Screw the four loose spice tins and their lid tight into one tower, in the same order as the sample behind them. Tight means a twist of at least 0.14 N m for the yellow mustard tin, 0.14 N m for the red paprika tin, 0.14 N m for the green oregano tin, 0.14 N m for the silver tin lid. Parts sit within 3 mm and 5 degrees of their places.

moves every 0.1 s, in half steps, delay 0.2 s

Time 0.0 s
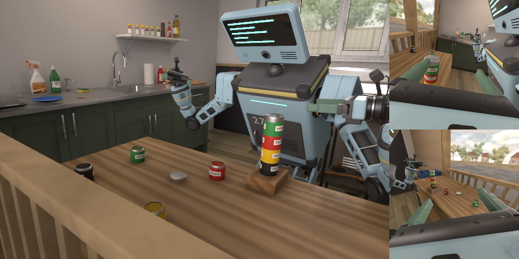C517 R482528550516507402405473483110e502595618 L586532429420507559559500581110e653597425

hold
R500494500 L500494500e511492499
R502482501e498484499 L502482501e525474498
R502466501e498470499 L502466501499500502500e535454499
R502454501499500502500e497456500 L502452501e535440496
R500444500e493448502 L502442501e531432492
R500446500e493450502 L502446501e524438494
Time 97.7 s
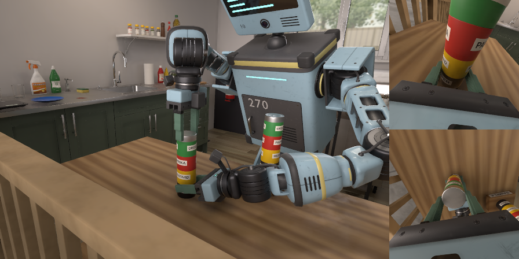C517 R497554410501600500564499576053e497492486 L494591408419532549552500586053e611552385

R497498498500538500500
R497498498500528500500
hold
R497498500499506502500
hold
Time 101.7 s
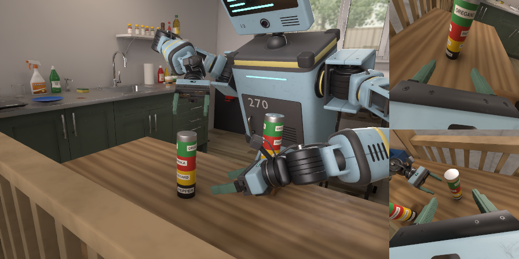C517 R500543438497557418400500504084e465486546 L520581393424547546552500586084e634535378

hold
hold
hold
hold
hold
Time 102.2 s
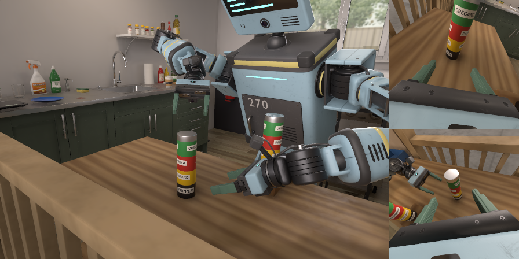C517 R500543438497557418400500504084e465486546 L520581393424547546552500586084e634535378

hold
hold
hold
hold
hold
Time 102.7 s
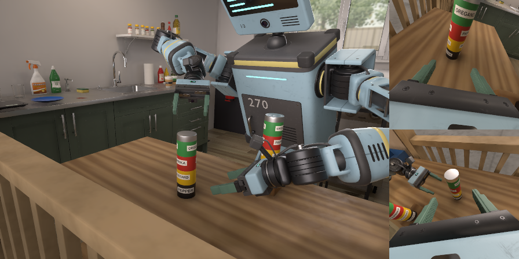C517 R500543438497557418400500504084e465486546 L520581393424547546552500586084e634535378

hold
hold
hold
hold
hold
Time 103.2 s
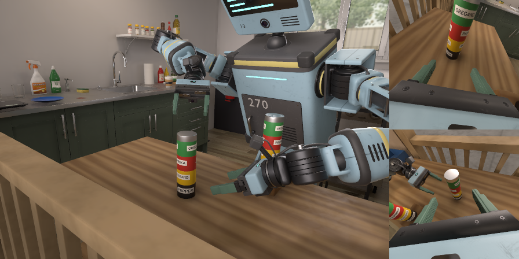C517 R500543438497557418400500504084e465486546 L520581393424547546552500586084e634535378

done
